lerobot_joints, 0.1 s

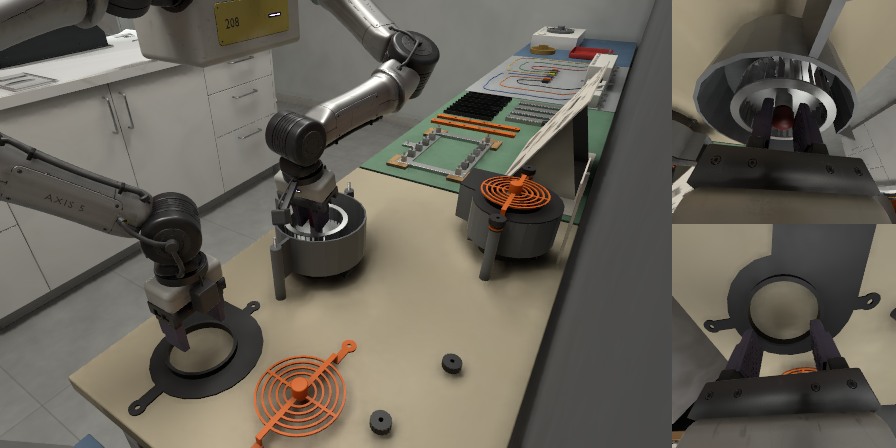R joints 46 80 -95 119 55 -54 51, 285 -420 61, -1 -1 -100, 1 100 -1, 60. L joints 62 -11 -102 87 -114 95 15, 313 -150 113, -1 21 -98, -100 -4 0, 27. Torso joints 501. Base. Camera 711 -693 535, -45 71 -54, 85 53 -1
{"right_j1.pos": 45.9, "right_j2.pos": 80.1, "right_j3.pos": -94.5, "right_j4.pos": 118.8, "right_j5.pos": 55.2, "right_j6.pos": -54.2, "right_j7.pos": 51.4, "right_grip.pos": 63, "left_j1.pos": 62.1, "left_j2.pos": -10.8, "left_j3.pos": -101.6, "left_j4.pos": 87.2, "left_j5.pos": -114.2, "left_j6.pos": 95.3, "left_j7.pos": 14.8, "left_grip.pos": 28, "t1.pos": 500.6, "forward.pos": 0.0, "left.pos": 0.0, "turn_left.pos": 0.0}

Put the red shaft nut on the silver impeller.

{"right_j1.pos": 45.9, "right_j2.pos": 80.2, "right_j3.pos": -94.5, "right_j4.pos": 118.9, "right_j5.pos": 55.3, "right_j6.pos": -54.2, "right_j7.pos": 51.4, "right_grip.pos": 63, "left_j1.pos": 63.2, "left_j2.pos": -11.0, "left_j3.pos": -103.6, "left_j4.pos": 88.2, "left_j5.pos": -114.6, "left_j6.pos": 93.7, "left_j7.pos": 6.5, "left_grip.pos": 0, "t1.pos": 500.2, "forward.pos": 0.0, "left.pos": -0.1, "turn_left.pos": 0.0}
